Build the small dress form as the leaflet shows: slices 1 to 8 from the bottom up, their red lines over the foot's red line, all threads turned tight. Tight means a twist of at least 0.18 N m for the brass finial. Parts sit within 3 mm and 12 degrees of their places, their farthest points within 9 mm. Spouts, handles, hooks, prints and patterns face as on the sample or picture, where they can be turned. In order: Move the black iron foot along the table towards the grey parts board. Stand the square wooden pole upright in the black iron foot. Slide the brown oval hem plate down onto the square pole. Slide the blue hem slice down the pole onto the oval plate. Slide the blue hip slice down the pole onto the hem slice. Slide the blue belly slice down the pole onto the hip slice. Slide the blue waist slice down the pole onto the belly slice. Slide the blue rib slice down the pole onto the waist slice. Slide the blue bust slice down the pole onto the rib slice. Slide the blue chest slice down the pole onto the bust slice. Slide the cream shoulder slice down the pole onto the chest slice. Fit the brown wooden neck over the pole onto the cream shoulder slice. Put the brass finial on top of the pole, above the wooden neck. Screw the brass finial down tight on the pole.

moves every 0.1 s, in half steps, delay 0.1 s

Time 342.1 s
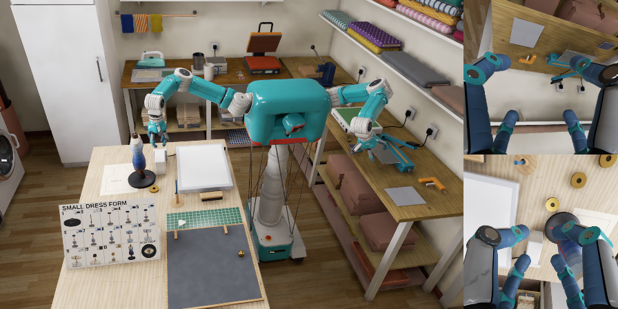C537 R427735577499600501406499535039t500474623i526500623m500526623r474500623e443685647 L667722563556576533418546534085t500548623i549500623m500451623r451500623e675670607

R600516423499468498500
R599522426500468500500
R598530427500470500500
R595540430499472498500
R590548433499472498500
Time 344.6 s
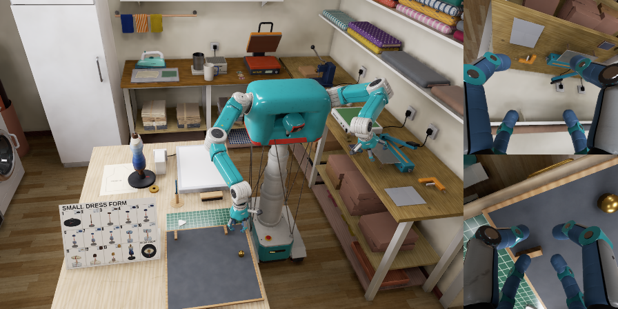C537 R517795509499600500418499443038t500474623i526500623m500526623r474500623e489722573 L667722563556576533418546534085t500548623i549500623m500451623r451500623e675670607

hold
R498496501
hold
R499496503
hold
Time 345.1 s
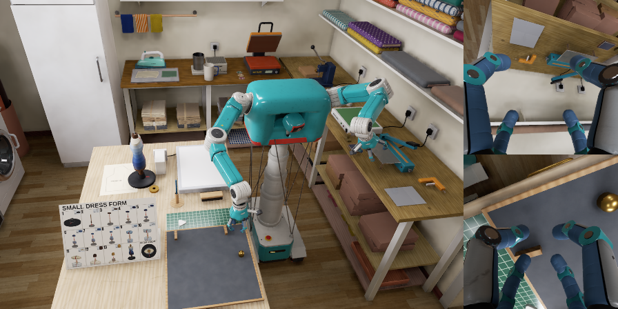C537 R517795509499600500418499443038t500474623i526500623m500526623r474500623e489722573 L667722563556576533418546534085t500548623i549500623m500451623r451500623e675670607

B501500500
B510500500
B524500500
B538500500
B546500499
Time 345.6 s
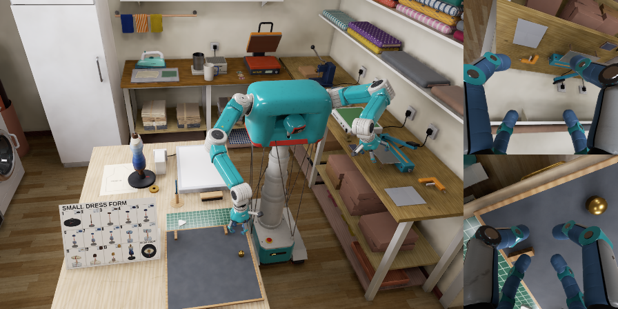C537 R518794500499600500418499443038t500474623i526500623m500526623r474500623e490722563 L669722554556576532418546534085t500548623i549500623m500451623r451500623e677670598

B545500499
B537500499
B523500500
hold
hold
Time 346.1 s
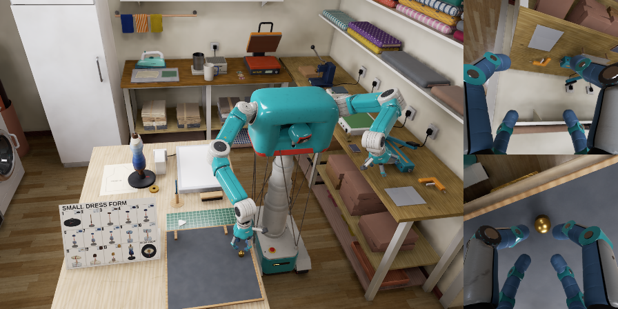C537 R521795484499600500418500443038t500474623i526500623m500526623r474500623e492722548 L671723538556576533418546534085t500548623i549500623m500451623r451500623e680670583

hold
hold
hold
hold
hold
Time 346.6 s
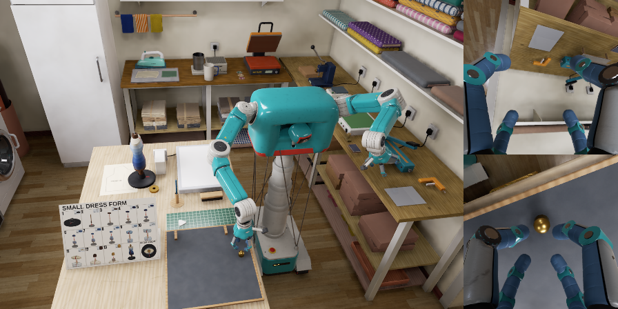C537 R521795484499600500418499443038t500474623i526500623m500526623r474500623e493722548 L671722538556576533418546534085t500548623i549500623m500451623r451500623e680670582

R498508501
R499524498
R498540501
R498546501
R498544501
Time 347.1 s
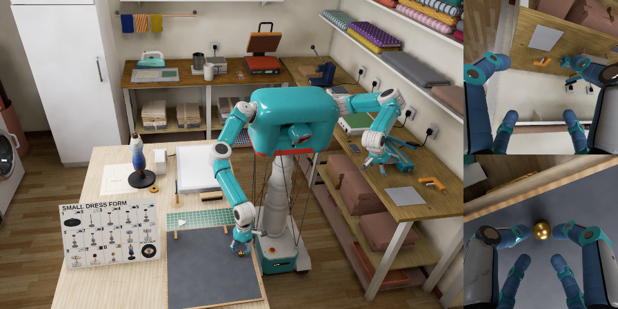C537 R520803484499600500418499443038t500474623i526500623m500526623r474500623e495727548 L671722538556576533418546534085t500548623i549500623m500451623r451500623e680670582

R500534500t500505500i496500500m500495500r505500500
R501520502i495500500
R501510502t500505500m500494500r506500500
Rt500505500i495500500m500494500r506500500
Rt500505500i495500500m500494500r506500500
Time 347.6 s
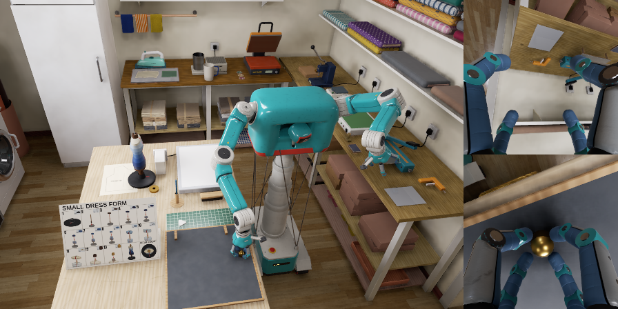C537 R520809484499600500418499443027t500480623i521500623m500520624r480500624e497731548 L671722538556576533418546534085t500548623i549500623m500451623r451500623e680670582

Rt500505500i495500500m500494500r506500500
Rt500501500i499500500m500499500r506500500
Rt500507497i490500496m500489495r510500495
Rt500521488i472500482m500471481r528500481
Rt500531477i459500465m500459464r539500464
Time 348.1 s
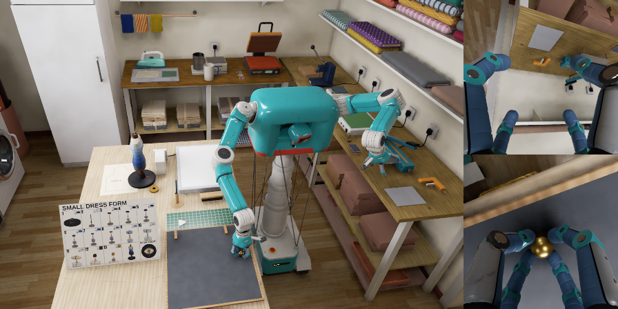C537 R520809484499600500418499443019t500484623i519500623m500516623r485500623e497731548 L671722538556576533418546534085t500548623i549500623m500451623r451500623e680670582

Rt500532474i457500460m500458459r540500460
Ri459500462
R499486503i459500462
R499474503t500530476m500458461r539500462
R499452503
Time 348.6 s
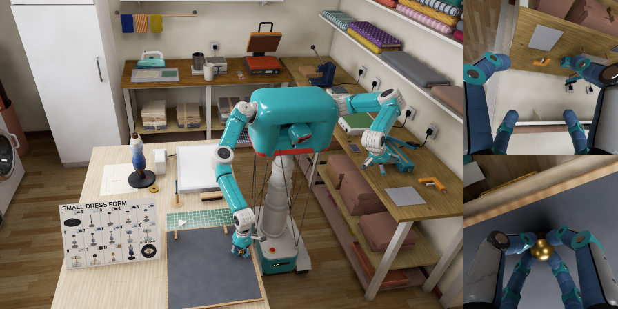C537 R520807484499600500418499443017t500485622i517500622m500516622r486500622e497730548 L671722538556576533418546534085t500548623i549500623m500451623r451500623e680670583

R496436506500496500500
R480428519500486500500
R462428537500474500500e433446522
R440434554500458500500
R426440571500446500500
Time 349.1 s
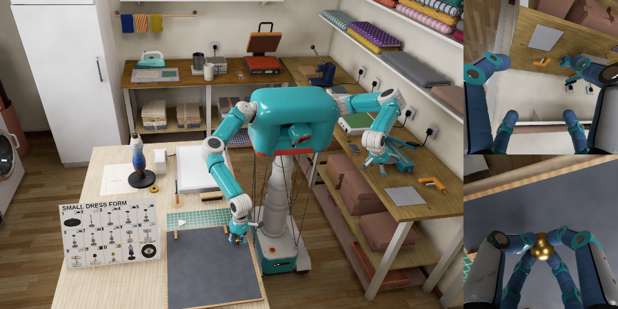C537 R513790491499600500430499429017t500485622i517500622m500516622r486500622e481717553 L671722538556576533418546534085t500548623i549500623m500451623r451500623e680670583

R416444578500440500500
R416444578502438499500
R415444580503438501500
R418444579500438500500
R416446578500438500500
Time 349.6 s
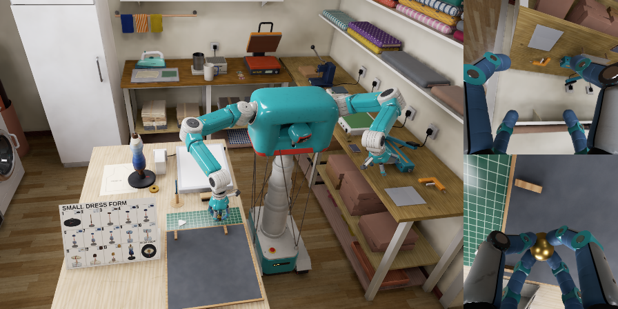C537 R490776511499600500479500402017t500485622i517500622m500516622r486500622e458706574 L671722538556576533418546534085t500548623i549500623m500451623r451500623e680670582

R414444579502438499500
R416444578503438501500
R416444578501436502500
R416444578500436500500
R414444579500438500500
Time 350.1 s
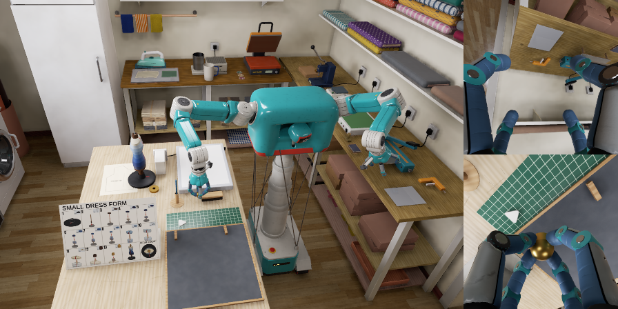C537 R468762531499600500535501406017t500485622i517500622m500516622r486500622e448693599 L671722538556576533418546534085t500548623i549500623m500451623r451500623e680670582

R416444578500438500500
R418444577501436502500e500466589
R416444578501436502500e503476583 L500498500
R416444578500436500500
R416446578500438500500
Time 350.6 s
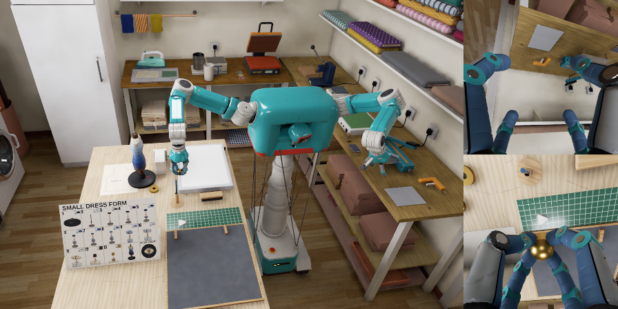C537 R445747552499600500581501441017t500485622i517500622m500516622r486500622e448685624 L671722538556576533418546534085t500548623i549500623m500451623r451500623e679670582

R416444578501438502500
R415444576501436502500
R415446576500436500500
R416446578500436500500
R418444577501438502500
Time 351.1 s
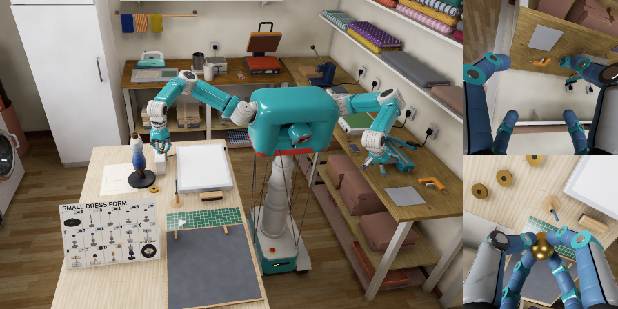C537 R424734570500600500599500488017t500485622i517500622m500516622r486500622e450682637 L671722538556576533418546534085t500548623i549500623m500451623r451500623e679670582

R420446573501440502500m501458460r539501462
R427452565501444502500m501458460r539501462
R446466549501458502500i459501462m501458461
R466478530501474502500i459501462m501458461
R485488514500488500500i459501462m501458461r539501463
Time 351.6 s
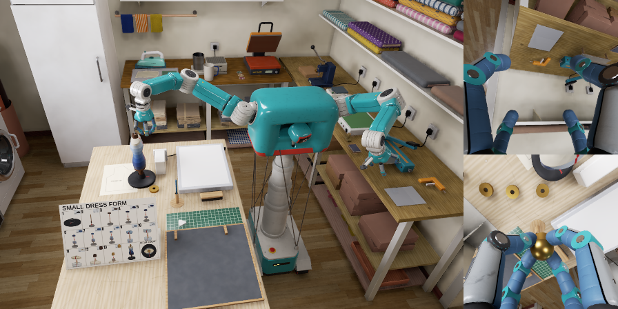C537 R406723587499600500594500535017t500485622i517500622m500516622r486500622e451683642 L671722538556576533418546534085t500548623i549500623m500451623r451500623e679670582

R497494504500496500500i459501461m501458460r539501462
Ri459501461m501458460r539501462
Ri459501462m501458461r539501463
Ri459501462m501458461r539501463
Ri459501461m502458460r539501462
